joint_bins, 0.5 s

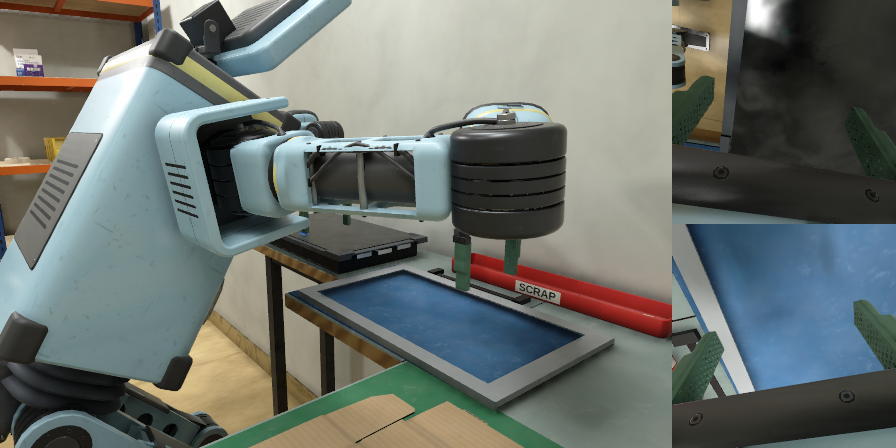R joints 131 81 -95 122 -87 93 -46, 406 -401 89, 0 -1 -100, -100 6 0, 110. L joints 129 26 -93 111 95 -88 -8, 443 70 90, 1 1 -100, 100 -6 1, 110. Torso joints 340. Base. Camera -221 -806 332, 61 77 -22, 78 -62 -2

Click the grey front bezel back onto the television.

133 175 128 106 121 136 59 255 130 64 128 99 131 133 163 255 128 128 128 128
